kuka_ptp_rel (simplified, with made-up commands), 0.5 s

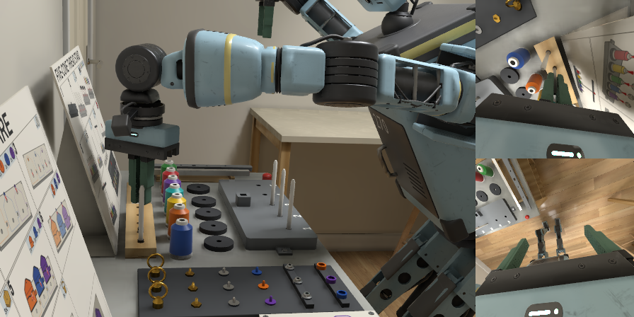R joints 160 35 -90 100 -52 105 -109, 406 -148 336, 0 0 -100, 0 -100 0, 110. L joints 130 38 -108 51 -76 87 -108, 651 403 82, -1 0 -100, 88 -48 0, 6. Torso joints 383. Base. Camera 573 1288 383, -8 -96 -25, -100 7 7

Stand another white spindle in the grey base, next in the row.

L: PTP_REL {A1 7.37, A2 -3.31, A3 2.17, A4 -6.42, A5 0.39, A6 10.27, A7 -2.50}
L: GRIP(0.1)
